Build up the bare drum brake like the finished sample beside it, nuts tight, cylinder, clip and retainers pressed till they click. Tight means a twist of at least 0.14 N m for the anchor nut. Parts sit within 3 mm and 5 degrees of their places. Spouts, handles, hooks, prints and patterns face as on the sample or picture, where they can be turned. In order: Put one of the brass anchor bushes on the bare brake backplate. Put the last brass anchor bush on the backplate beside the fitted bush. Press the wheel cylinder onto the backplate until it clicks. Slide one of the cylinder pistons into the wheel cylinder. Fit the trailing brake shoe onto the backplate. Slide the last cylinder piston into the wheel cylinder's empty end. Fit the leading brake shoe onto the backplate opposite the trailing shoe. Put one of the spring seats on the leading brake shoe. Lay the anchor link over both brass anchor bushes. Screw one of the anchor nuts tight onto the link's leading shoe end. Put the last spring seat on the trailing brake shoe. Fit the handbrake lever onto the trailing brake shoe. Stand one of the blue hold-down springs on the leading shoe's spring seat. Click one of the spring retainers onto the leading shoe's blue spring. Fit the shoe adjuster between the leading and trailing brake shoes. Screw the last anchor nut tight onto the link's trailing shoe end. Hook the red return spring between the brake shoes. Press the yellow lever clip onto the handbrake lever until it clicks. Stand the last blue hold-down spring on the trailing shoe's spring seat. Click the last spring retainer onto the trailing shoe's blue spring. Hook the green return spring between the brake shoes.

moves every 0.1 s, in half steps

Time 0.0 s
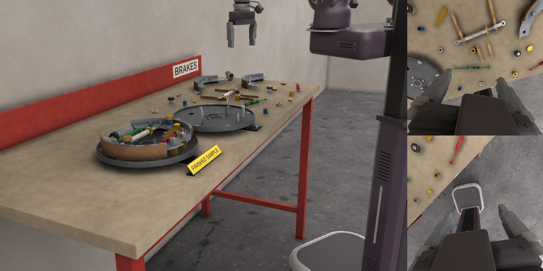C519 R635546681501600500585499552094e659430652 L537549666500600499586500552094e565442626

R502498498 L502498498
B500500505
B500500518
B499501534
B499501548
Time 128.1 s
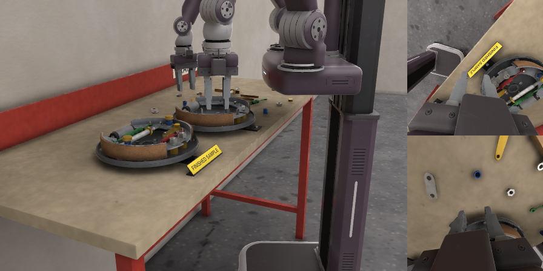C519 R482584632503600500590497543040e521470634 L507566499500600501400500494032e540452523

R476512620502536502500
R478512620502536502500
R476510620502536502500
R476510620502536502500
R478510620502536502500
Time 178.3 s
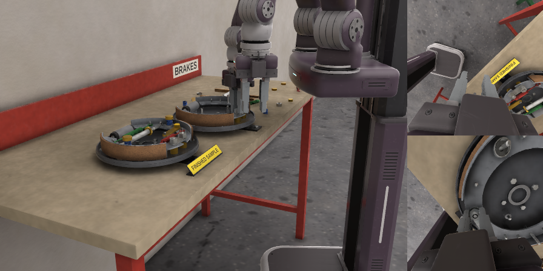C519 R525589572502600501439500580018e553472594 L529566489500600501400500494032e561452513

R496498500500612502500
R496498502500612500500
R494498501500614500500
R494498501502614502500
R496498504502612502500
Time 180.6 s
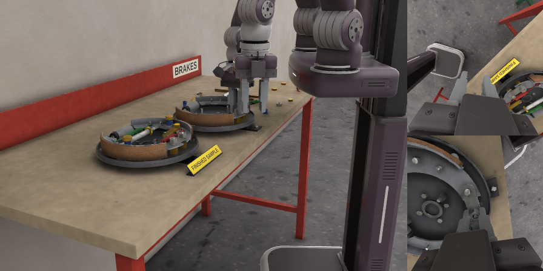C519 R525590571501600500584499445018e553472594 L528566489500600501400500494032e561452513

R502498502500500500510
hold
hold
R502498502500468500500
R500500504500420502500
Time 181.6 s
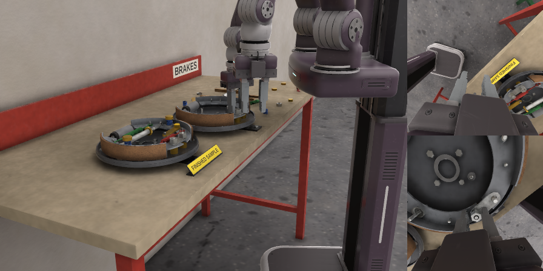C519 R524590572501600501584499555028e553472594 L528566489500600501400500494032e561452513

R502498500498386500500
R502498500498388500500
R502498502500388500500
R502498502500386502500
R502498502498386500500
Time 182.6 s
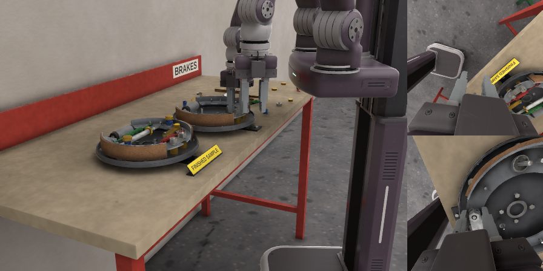C519 R524590572501600500412501547028e553472594 L528566489500600501400500494032e561452513

R502498500500388502500
R502498502500388500500
R502498502500386500500
R502498502498386502500
R502498502498386502500
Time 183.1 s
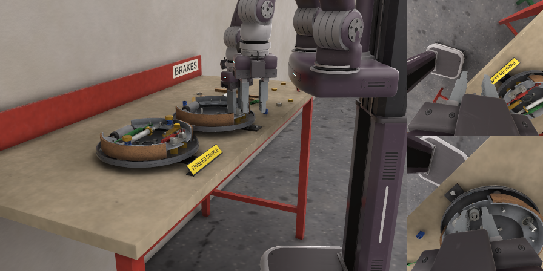C519 R524589572501600500424501435028e553472594 L528566489500600501400500494032e561452513

R502500502500388500500
R502500500500388500486
R502498500500416500500
R502498502500464500500
hold
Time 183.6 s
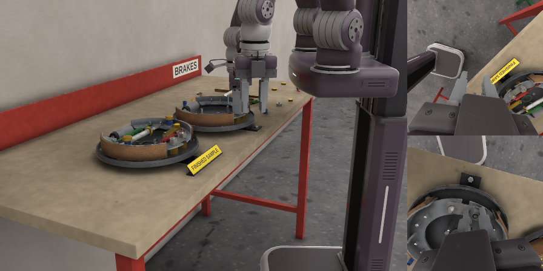C519 R524590572501600501495501400019e553473594 L528566489500600501400500494032e561452513

hold
R502498502498530502496
R502498502500578500500
R502498502500606500500
R502498502500612500500
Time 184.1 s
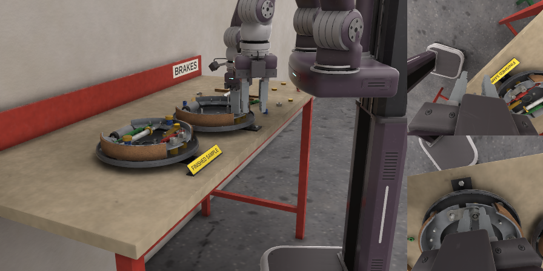C519 R524590572501600500448501414019e553472594 L528566489500600501400500494032e561452513

R502498500500612500500
R500498500500614500500
R500498500500614500500
R500498500500612500500
R498498500500614498500
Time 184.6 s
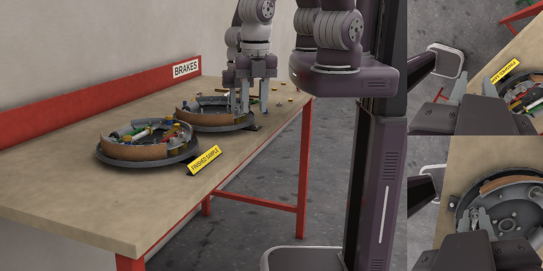C519 R525590572500600500400500506018e553472594 L529566489500600501400500494032e561452513

R498498498500614498500
R498498500500614500500
R496498500500614500500
R496498500500614500500
R496498500500612500500
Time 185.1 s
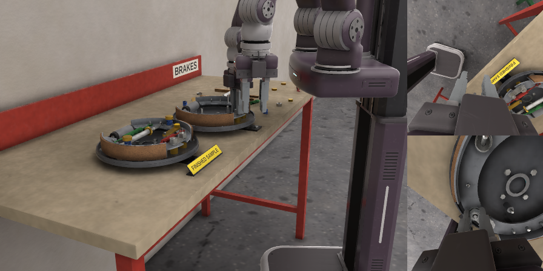C519 R525590572501600501460500592018e553472594 L529566489500600501400500494032e561452513

R494498501500612502500
R494498501500614502500
R494498501502614502500
R494498503502614500500
R496498504500614500500
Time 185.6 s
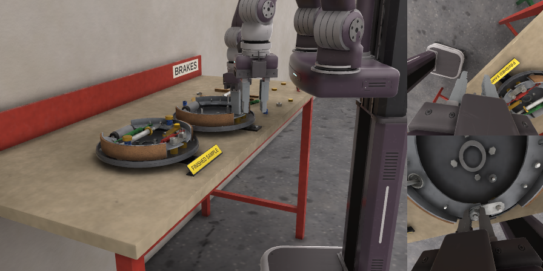C519 R525590571502600500563499578018e553472594 L529566489500600501400500494032e561451513

R495498506502614502500
R495498506502614502500
R497498506502614500500
R497498506502612500500
R500498502500496500505
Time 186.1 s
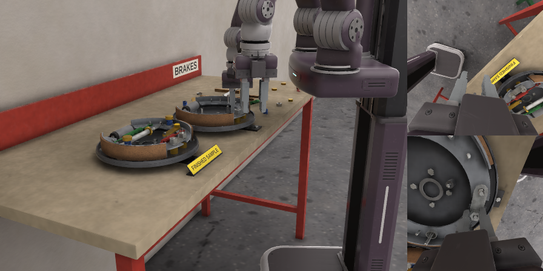C519 R525590572501600500600499492020e553472594 L528566489500600501400500494032e561451513

hold
hold
hold
hold
R500500502500508500500
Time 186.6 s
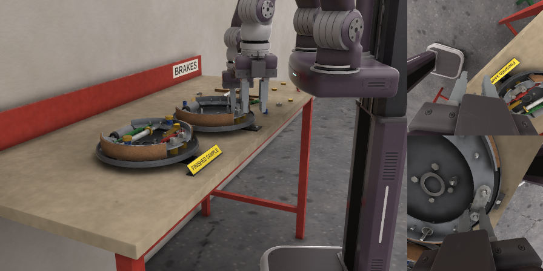C519 R525590572501600500600499503018e553472594 L528566489500600501400500494032e561452513

R500500502500520500500
R500500500500526500500
R500500500500526500500
R500498500500518500500
hold
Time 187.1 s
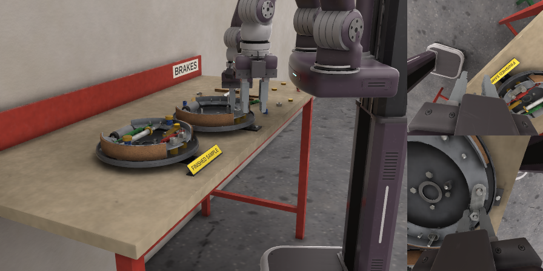C519 R525590572502600501599499485020e553473594 L528566489500600501400500494032e561452513

hold
R500498502498502502510
R500498502498500500508
R504496502500500500500
R504480502
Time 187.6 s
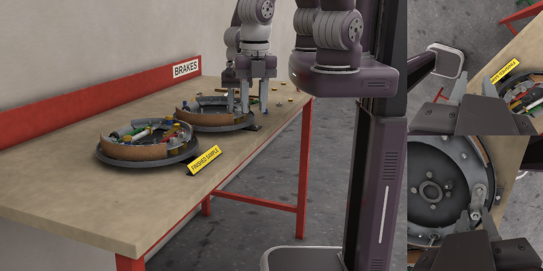C519 R525589572501600500599499485028e553472594 L528566489500600501400500494032e561452513

R501460506500500500500
R498450524500496500500
R492452545500490500500
R483472575500480500500
R474492600500470500512
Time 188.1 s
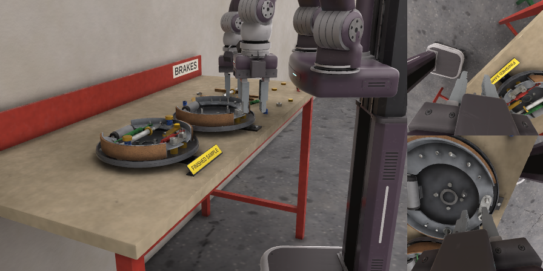C519 R522579584501600499600499496028e556464603 L528566489500600501400500494032e561452513

R471502612500468500500
R473506614500470502500
R475506614502468502500
R473506614502468502500
R473508614502470502500
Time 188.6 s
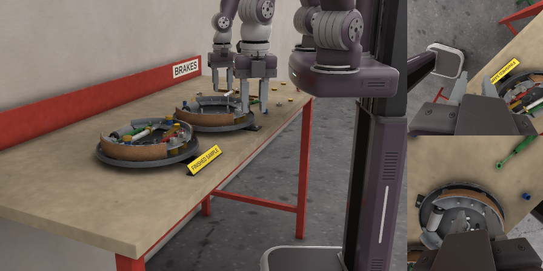C519 R514581615501600498597500526040e551464619 L528566489500600501400500494032e561452513

R473512614502470502500
R473514612504468502500
R473514612504468502500
R473514614502470500500
R473514614502470500500
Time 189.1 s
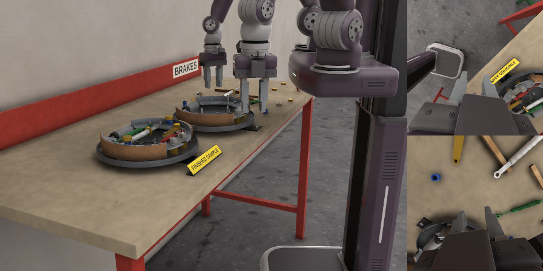C519 R507584645501600498585500552040e545468636 L528566489500600501400500494032e561452513

R473514614504468502500
R473512614504468502500
R473510612502470502500
R473508612502470502500
R473510612504468502500
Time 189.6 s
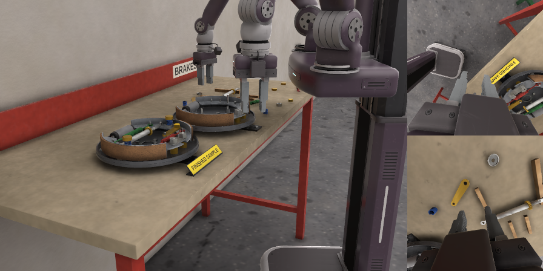C519 R500588676500600498566502575040e541477654 L528566489500600501400500494032e561452513

R473510612504468502500
R474512604504470502500
R477514592502472500500
R485514569502480500500
R492514541
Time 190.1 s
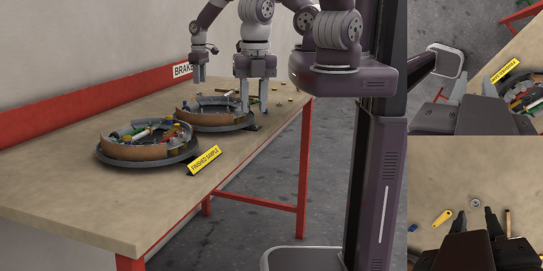C519 R494591698500600498548501588040e538489668 L528566490500600501400500494032e561452513

R496508520502496502500
hold
hold
hold
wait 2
R502498498
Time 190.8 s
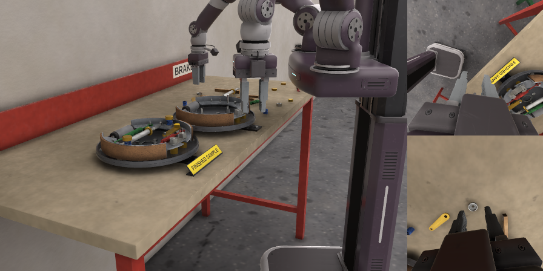C519 R494592701500600499546501589040e538491669 L528566490500600501400500494032e561452513

R502498496
hold
hold
hold
R502518496502500500500
R503538492
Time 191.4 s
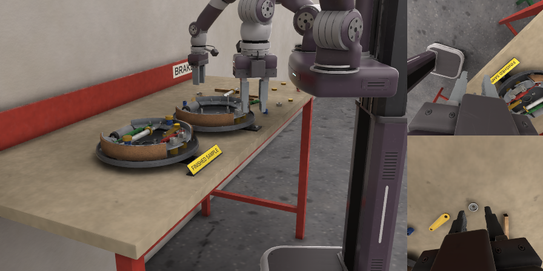C519 R494594700500600499546501589040e537492669 L528566490500600501400500494032e561452513

R503546490
R503542492502500500500
R502532496
R502518498
R502508498500500500500
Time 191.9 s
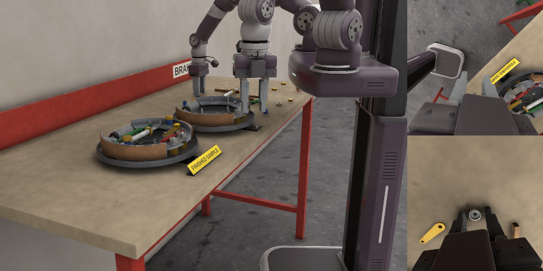C519 R494604699500600500546500589040e535498669 L528566490500600501400500494032e561451513

hold
hold
R502500500500500500460
hold
hold
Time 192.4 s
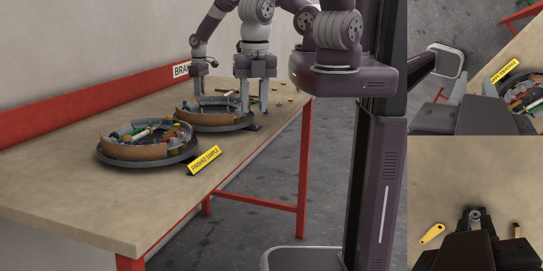C519 R494604699500600500546500589023e535498669 L528566489500600501400500494032e561452513

hold
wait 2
R502478496
R505454488500498500500
R514448457500482500500
R524458422500462500500
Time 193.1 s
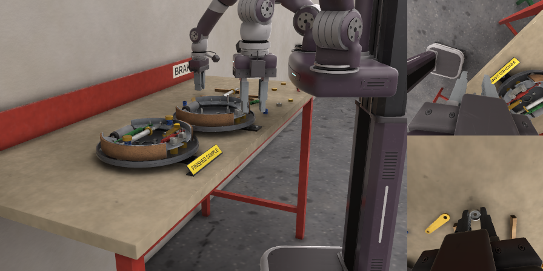C519 R495597695500600501541499591023e537491666 L528566490500600501400500494032e561452513

R532468399500452498500
R535478389500448498500
R537482385498444498500
R537480385498444498500
R537478385498446498500
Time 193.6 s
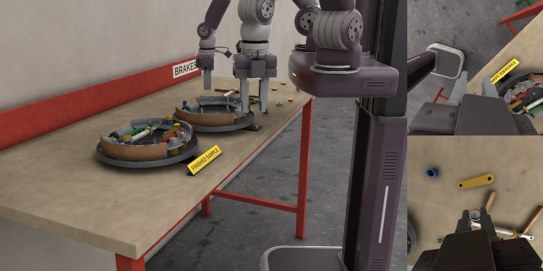C519 R503590665500600502492498600023e541476649 L528566489500600501400500494032e561452513

R537476383498446498500
R537474385498444500500
R537474385498444500500
R537474385496446498500
R537476387496446498500
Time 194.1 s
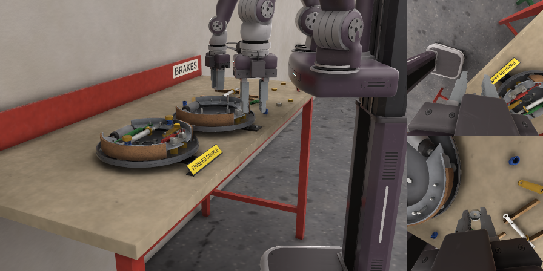C519 R512583633499600502444498583023e548466630 L528566489500600501400500494032e561452513

R535482391498446498500
R534490401498450498500
R525500426496464498500
R514506455496480500500
R508506481498492500500
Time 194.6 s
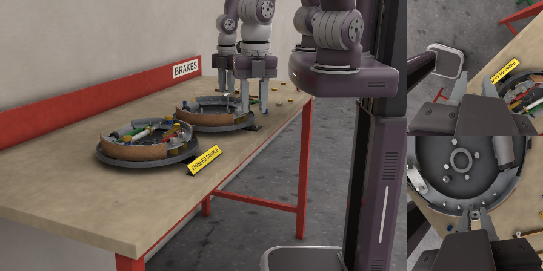C519 R519582610500600501417500556023e553464618 L528566489500600501400500494032e561452513

hold
hold
hold
hold
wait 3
R504498502500498500500
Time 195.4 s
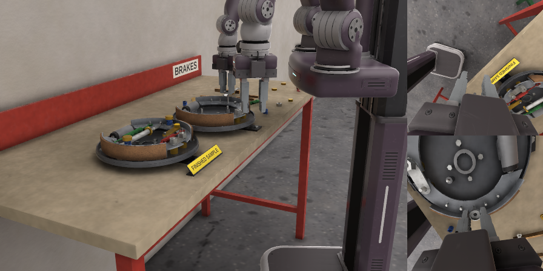C519 R519582610500600500416500555023e553464617 L528566489500600501400500494032e561452513

R508500503500496500500
R508500503500496500500
hold
R502500500
R502506500
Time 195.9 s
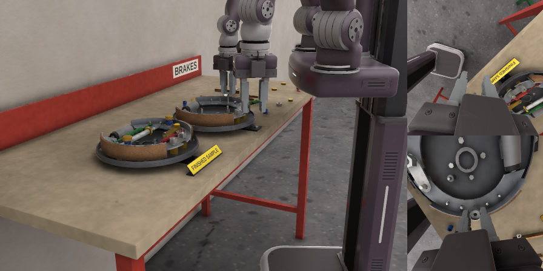C519 R520583610501600501415500553023e553464617 L528566489500600501400500494032e561452513

R502508502
R502508502
R502510502
R502512502
R502510502
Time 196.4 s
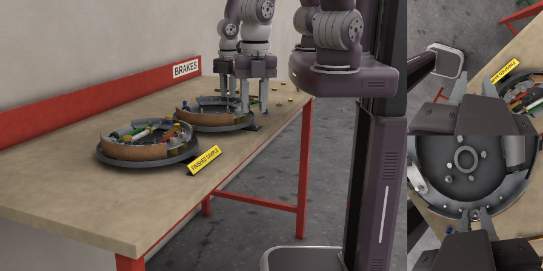C519 R520586610501600500415500553023e551466617 L528566489500600501400500494032e561452513

R502508502
R502508502
R502510502
R502510502
R502508502
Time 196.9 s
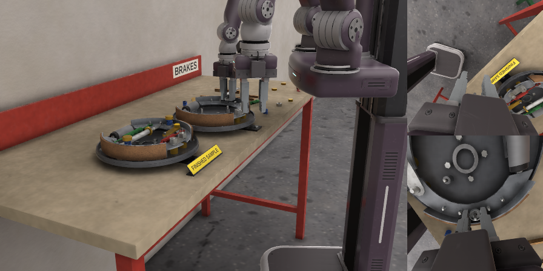C519 R520589610501600500415500553023e549468617 L528566489500600501400500494032e561452513

R502508502
R502510502
R502510502
R502508502
R502506502
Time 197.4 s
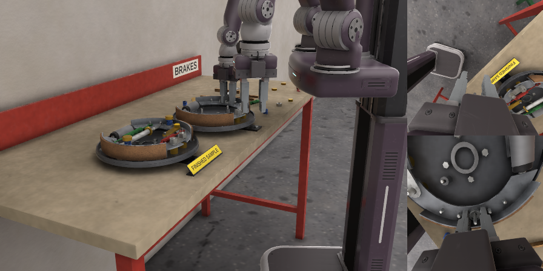C519 R520591610501600500415500553023e547470616 L528566489500600501400500494032e561452513

hold
hold
R502502502500500500510
R502496502500500500505
R502478502
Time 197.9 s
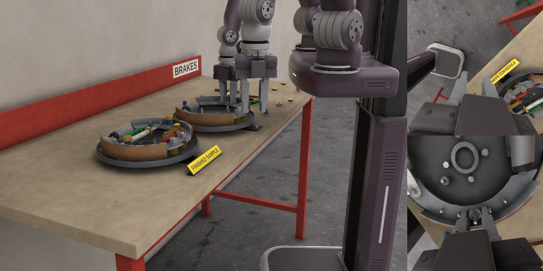C519 R520590610501600501415500553028e547470616 L528566489500600501400500494032e561452513

R502458504
R497448512500508500500
R492450521500520500500
R485470533500538500500
R480492544500554500512
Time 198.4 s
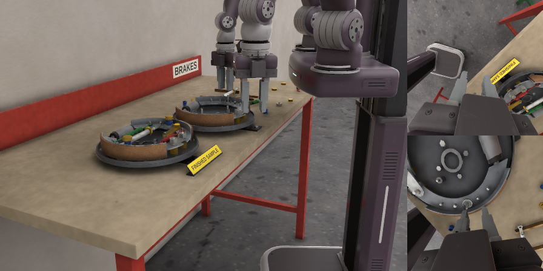C519 R517580615500600500429500570028e553463620 L529566489500600501400500494032e561452513

R473502552500562500500
R473504554500562500500
R475508552500560500500
R473510552500562502500
R473510554502562502500
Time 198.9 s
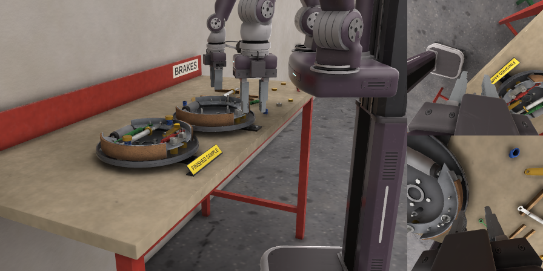C519 R509582630500600500481501598040e548466628 L528566489500600501400500494032e561452513

R475510554502560500500
R473510552500560500500
R473510552500562500500
R475510554502562500500
R475510552502560502500
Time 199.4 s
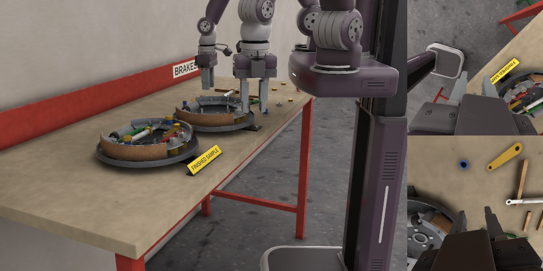C519 R502585644501600500539500592040e542471636 L528566489500600501400500494032e561452513

R473508552500560502500
R473506552500562502500
R473506552500562500500
R473506552500560500500
R475506552502560502500
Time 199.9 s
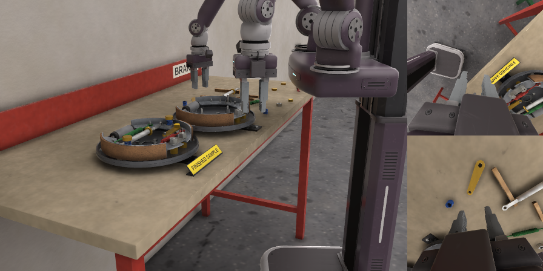C519 R494588659500600499584500554040e538476645 L528566489500600501400500494032e561452513

R475506552502560502500
R475508550500560500500
R476508546500558500500
R480510536500544502500
R488510525502528502500
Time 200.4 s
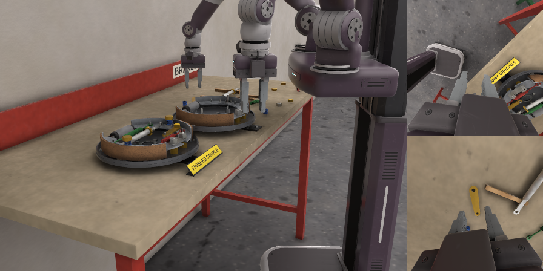C519 R488591671500600499600500507040e534483652 L528566490500600501400500494032e561451513

R495506514502514502500
hold
hold
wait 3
R502498498
hold
